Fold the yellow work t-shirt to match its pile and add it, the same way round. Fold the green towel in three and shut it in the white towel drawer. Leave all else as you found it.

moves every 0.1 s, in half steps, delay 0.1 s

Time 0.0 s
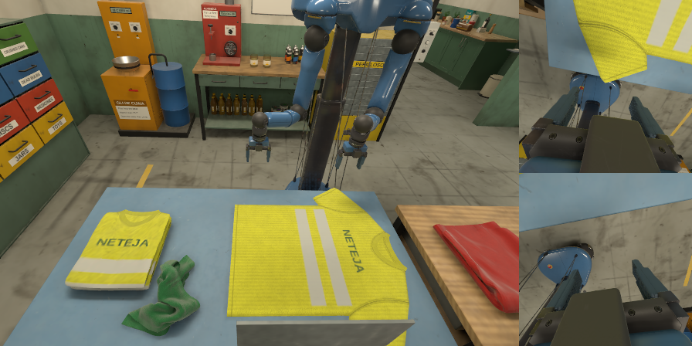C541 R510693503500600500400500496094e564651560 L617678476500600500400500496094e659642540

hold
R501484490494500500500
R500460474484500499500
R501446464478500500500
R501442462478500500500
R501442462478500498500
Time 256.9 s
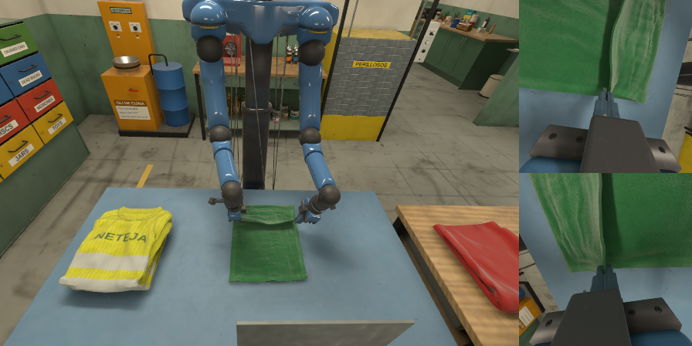C541 R488711419505597525504525403004e466644481 L554710418465591522496475597002e567644483

R501522482504500500500 L500526478504500500500
R501520484504500502500 L500524480506500500500
R501518486504500502500 L501522484
R501518488504500500500 L501520488504500500500
R499514490 L501514492504500500500
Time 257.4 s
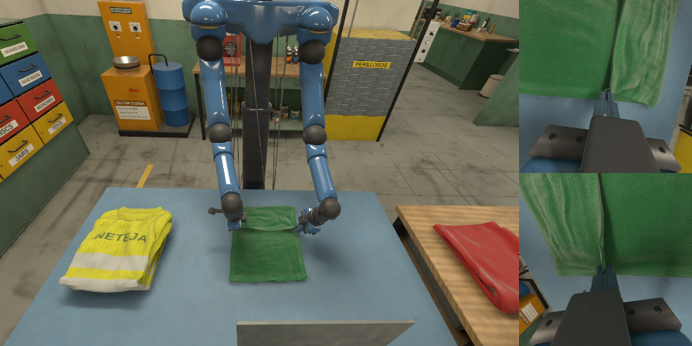C541 R488717414504595530504530405004e468635470 L554717412465590526497471596002e568633470

L502504496
R500500500500500500500
hold
hold
hold
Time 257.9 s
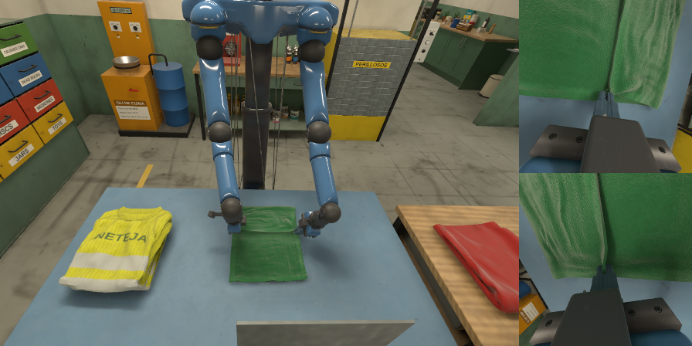C541 R488719413505595531504531405004e469631466 L554718411465589528497469595002e568625463

hold
R502500500
hold
hold
R500500500
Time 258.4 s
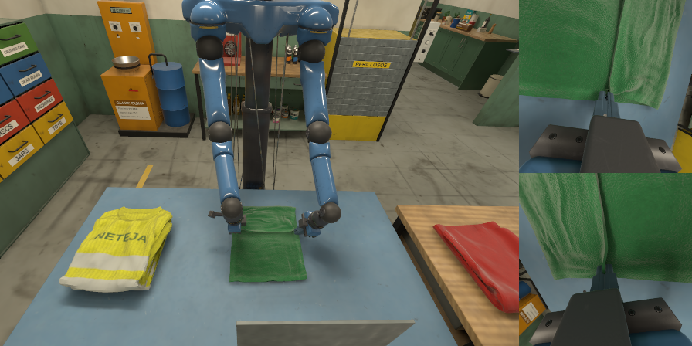C541 R488719413505595531504531405004e469631466 L554719411465589528497469595002e568625463

hold
R500500500500500500522 L500504502500500500524
hold
L500502502500500498500
R500498500 L500502504498500498500
R498496500498500500500 L500500502498500498500
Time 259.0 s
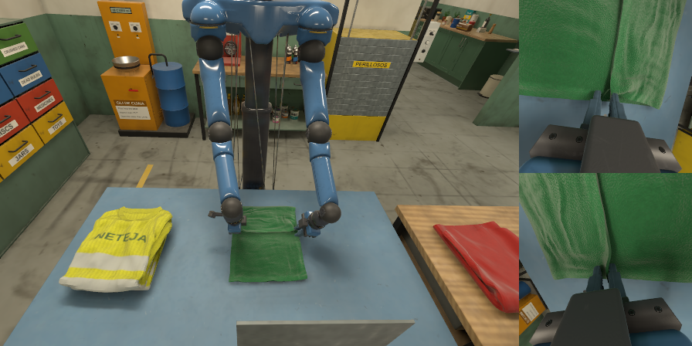C541 R488719413505595531504531405022e469632466 L554719411465590528496469595025e568625463

L500498502
R500498500498500502500 L500496500498502498500
R500496494496500500500 L500498496494502497500
R501494490492500499500 L501496490489502493500
R501492484490500499500 L501490486487502493500
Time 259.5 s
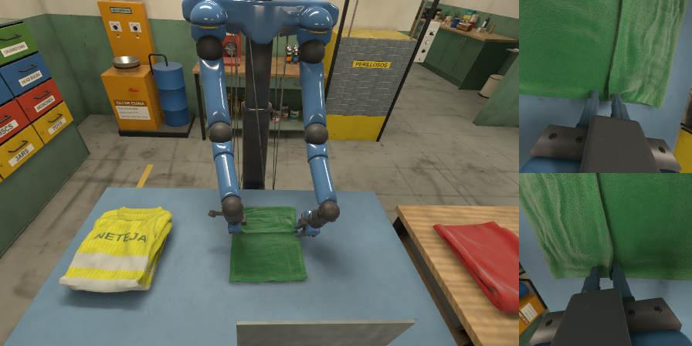C541 R488719412504596529504529404026e469633468 L554719411467591525497472596026e567631468

R501490482490500501500 L499486486487500493500
R500486478488500501500 L499484484487500493500
R502486478488500499526 L501482482485502491526
R501480482488500501500 L501478484487502489500
R501474484486500503500 L497474490489502487500
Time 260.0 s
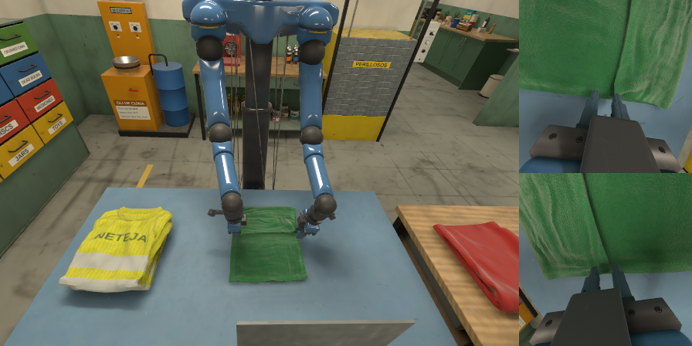C541 R489715406504598517504517402026e468637472 L554714406476596512496486599026e564639477

R503464486484500503500 L495468490489502487500
R503458486484500503500 L497464490489500487500
R503458484484500505500 L495464490489500487500
R505462484486500505500 L493468489489502487500
R504466482492498503500 L493470487493500489500
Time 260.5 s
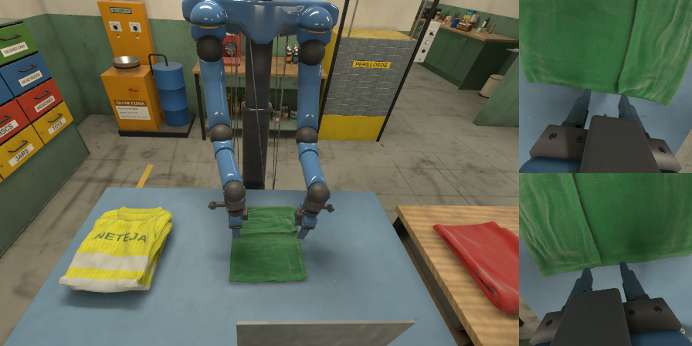C541 R489706402501600504503504400052e468641477 L553706403487599503496497600052e561642481

R504472480 L493474485497500490500
R506476475500500500500 L492476481499500492500
R508478473 L490476479501500494500
R508478473 L490478479501500492500
R508480473 L492480479501500492500
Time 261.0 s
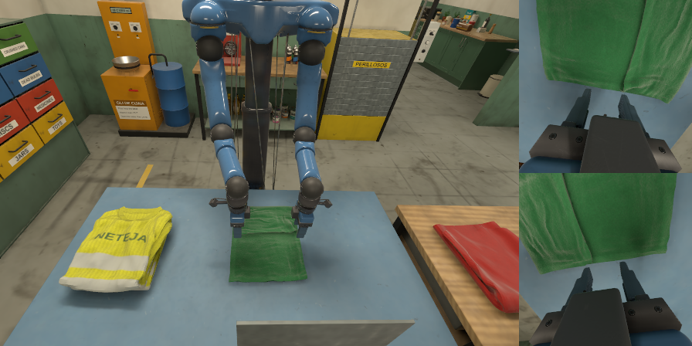C541 R491698396500600501504501400052e470638473 L551699398496600500496500600052e558640478

R504488482 L495488486
hold
hold
hold
hold
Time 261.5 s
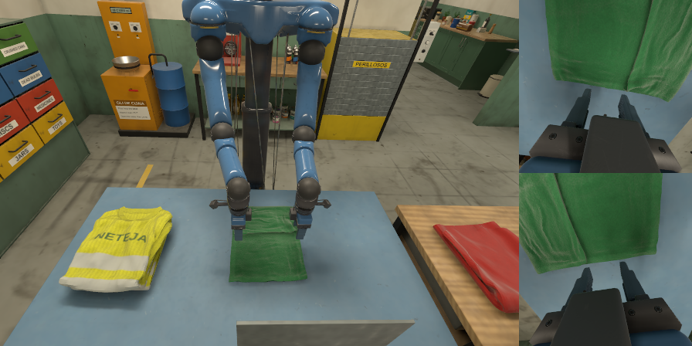C541 R492696392500600501504501400052e471634469 L550696395500600501496499600052e557637475

hold
hold
hold
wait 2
L500498502 B505500500
B511500500
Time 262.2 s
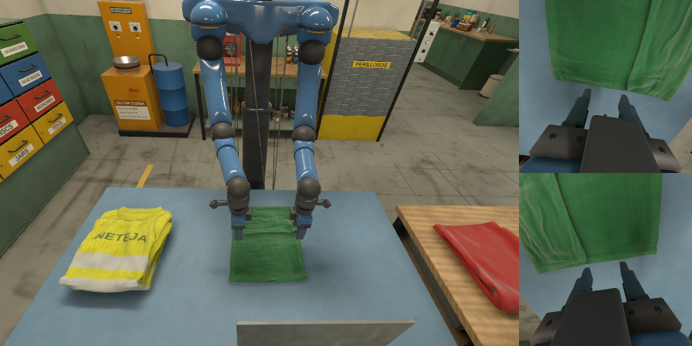C541 R492696392500600500504500400052e471634469 L550696395500600500496500600052e557637475

B517500500
B521500500
B525500500
B527500500
B528500500
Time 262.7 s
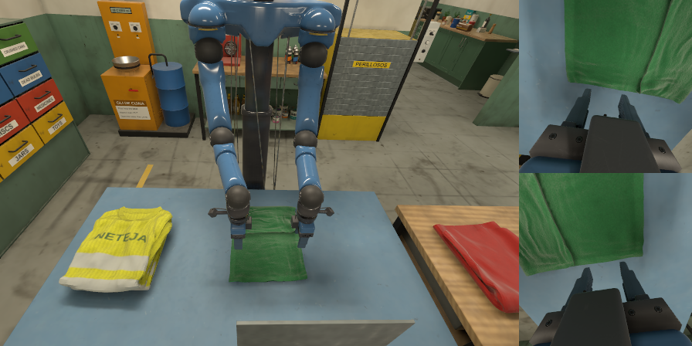C541 R492696381500600501504501400052e471634459 L550696384500600500496500600052e557637465

B527500500
B524500500
B521500500
B517500500
B512500500
